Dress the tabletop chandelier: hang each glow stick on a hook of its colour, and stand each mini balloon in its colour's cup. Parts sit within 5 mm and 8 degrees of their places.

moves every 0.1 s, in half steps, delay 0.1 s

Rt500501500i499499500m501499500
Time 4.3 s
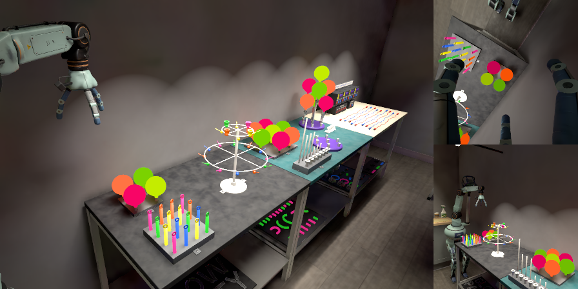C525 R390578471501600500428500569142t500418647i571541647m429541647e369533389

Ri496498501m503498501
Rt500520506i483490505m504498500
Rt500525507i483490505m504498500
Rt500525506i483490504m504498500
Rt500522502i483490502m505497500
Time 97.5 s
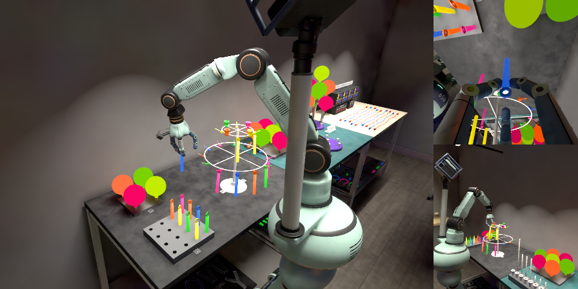C525 R466635525516598510495491599043t500486647i513507647m449530647e529535491

R533520619501568498500
R534522621503570500500
R535524619503570500500
R537526618502568501500
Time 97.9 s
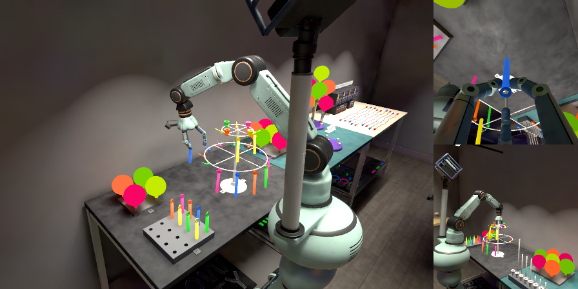C525 R474639552519598501547490588043t500486647i513507647m449530647e528544507

R536528606500562500500
R533528591501554498500
R526536562503538500500
R521542531502522501500
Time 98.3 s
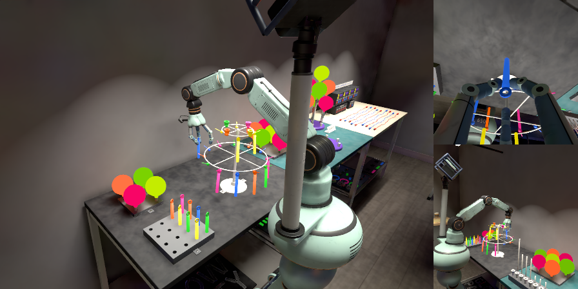C525 R482646577517598491584490553043t500486647i513507647m449530647e529558524

R514538509
R508530499
R504518495
hold
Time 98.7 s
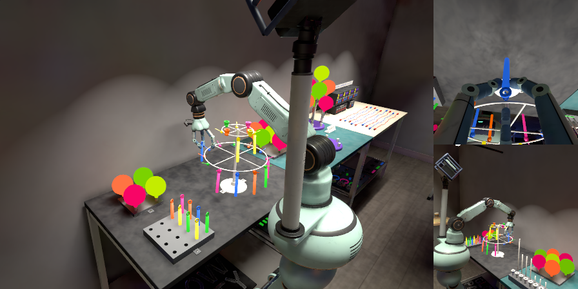C525 R485654579516598490587490548043t500486647i513507647m449530647e529560526

hold
hold
R504502498499504502500
R508504496496508502500
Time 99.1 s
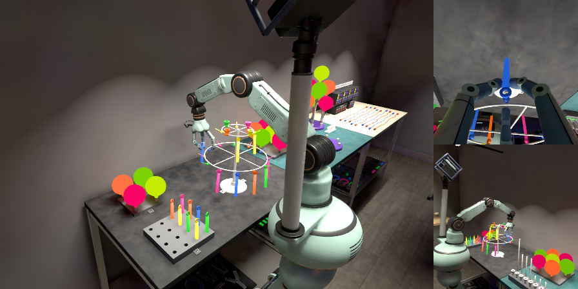C525 R486655578516598490588491547043t500486647i513507647m449530647e530559526

R514506493496506502500
R519508490497504503500
R523512488
R524516487
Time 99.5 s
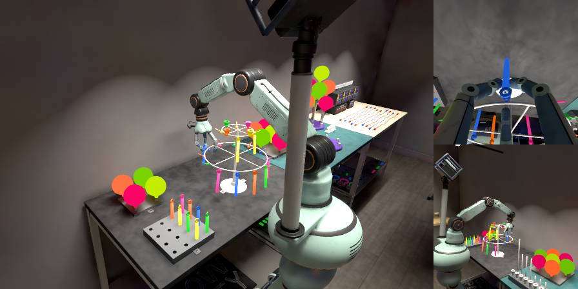C525 R489657576514598488590493544043t500486647i513507647m449530647e532556526

R520514488
R515508492
R507504495
R501502498
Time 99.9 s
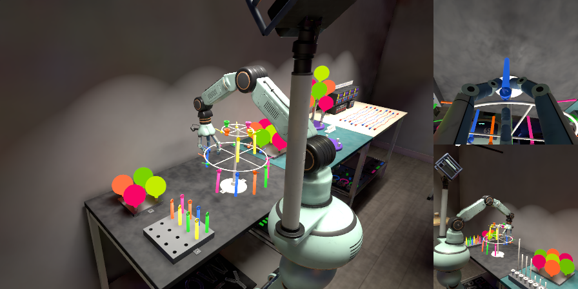C525 R493659574514598488590493544043t500486647i513507647m449530647e533554525

hold
hold
Rt500497499i503501500
hold
Rt500497499i503502500
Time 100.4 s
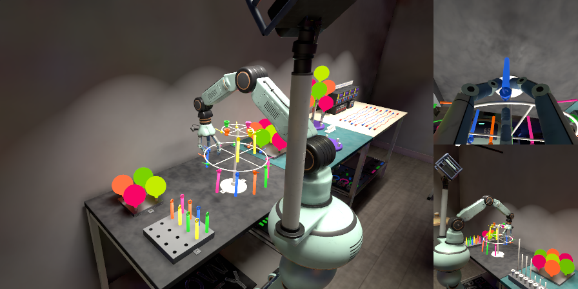C525 R493659574514598488590493544044t500485647i513507647m449530647e533554525

Rt500497499i502502500
Rt500497499i502502500
Rt500495500i502502500
Rt500494501i503501500
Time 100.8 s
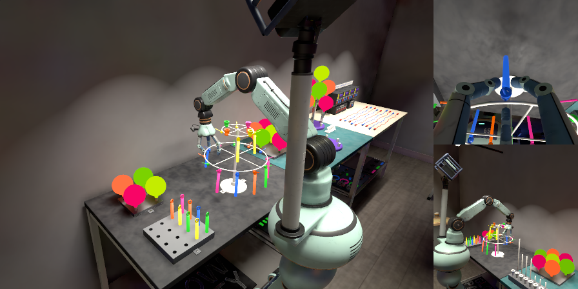C525 R493659574514598488590493544049t500481646i516509647m449530647e533554525

Ri503501500
Ri503501500
Ri503502499
hold
Ri501501500
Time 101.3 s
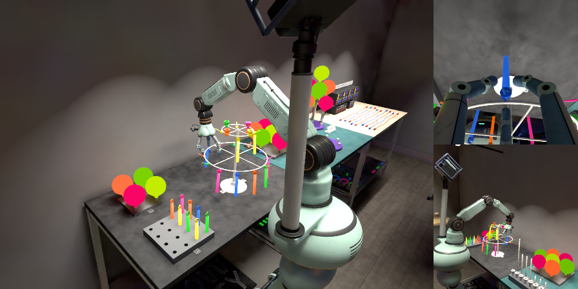C525 R493659574514598488590493544056t500475647i520512647m449530647e533554525

R500498500
R500486500
R500470500
R495452496
R489438488
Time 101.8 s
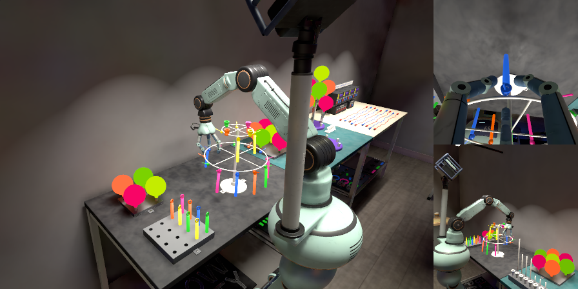C525 R493654574514598488590493544057t500475647i521512647m449530647e534552523

R473438461
R457450430
R454468403500502497500
R463484385
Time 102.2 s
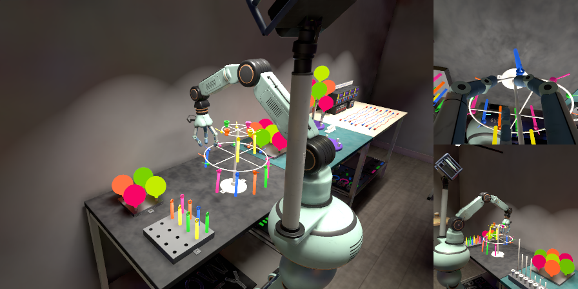C525 R486642563514598488590493544057t500475647i521512647m449530647e533544514

R478500377498502499500
R494508374497504497500
R505514373
R511520376498502499500
